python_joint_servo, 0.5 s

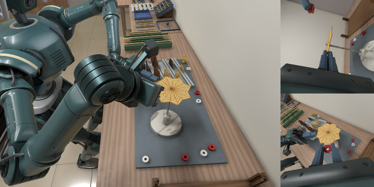R joints 73 63 -29 88 -79 94 -25, 508 -348 330, 46 55 -70, 77 -63 1, 23. L joints 112 -6 -121 93 -4 -53 42, 532 -213 240, 76 -65 -1, -1 0 -100, 4. Torso joints 338. Base. Camera 472 -644 635, 0 68 -73, 100 -4 -4
right.servo_j([1.277, 1.095, -0.506, 1.531, -1.375, 1.646, -0.430])
right.gripper.move(0.023)
left.servo_j([1.947, -0.109, -2.120, 1.622, -0.072, -0.932, 0.733])
left.gripper.move(0.004)
torso.move(0.338)
base.move(0.000, 0.000, 0.000)

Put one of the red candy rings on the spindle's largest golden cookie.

right.gripper.move(0.020)
left.servo_j([1.724, -0.126, -2.159, 1.546, -0.251, -0.990, 0.733])
left.gripper.move(0.007)
